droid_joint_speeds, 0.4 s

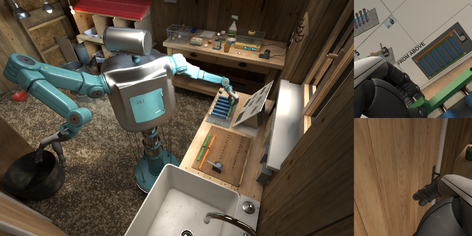R joints -10 135 7 130 -97 94 11, 352 -489 507, 50 -41 -76, -63 -78 0, 96, tips 15 -12 123, 21 106 124, 4 106 125. L joints -38 35 53 62 78 -39 -37, 81 729 86, 1 0 -100, -77 -64 0, 7, tips 15 -35 124, 24 -57 126, 6 -57 125. Torso joints 476. Base. Camera 919 -200 1139, -62 30 -72, 46 89 -2

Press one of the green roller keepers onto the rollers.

[0.00, 0.00, 0.00, 0.00, 0.00, 0.00, 0.00, 0.00, 0.000, 0.000, 0.000, 0.000, 0.000, 0.000, 0.000, 0.000, 0.000, 0.03, -0.01, 0.01, -0.07, 0.04, 0.02, -0.10, 1.00, 0.000, 0.000, 0.000, 0.000, 0.000, 0.000, 0.000, 0.000, 0.000, 0.000, 0.000, 0.000, 0.000]
